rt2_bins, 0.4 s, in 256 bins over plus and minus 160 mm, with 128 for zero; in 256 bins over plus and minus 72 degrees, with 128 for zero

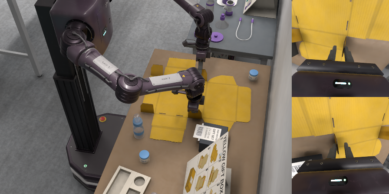R 563 -129 79, -1 29 -96, -1 96 29, 25. L 561 129 80, 1 -29 -96, -2 96 -29, 25. Base. Camera 662 -1289 1456, -18 64 -74, 98 21 -6

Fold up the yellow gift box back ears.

0 127 169 109 139 128 128 197 129 88 108 117 128 128 197 128 128 128
